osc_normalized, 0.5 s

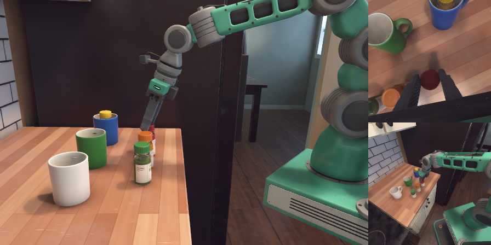R 518 289 1013, 30 19 -94, 53 -85 0, 38. Camera -81 787 1257, 64 -71 -29, -74 -68 3

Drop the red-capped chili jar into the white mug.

[0.001, 0.000, 0.138, 0.000, 0.000, 0.000, 0.50]
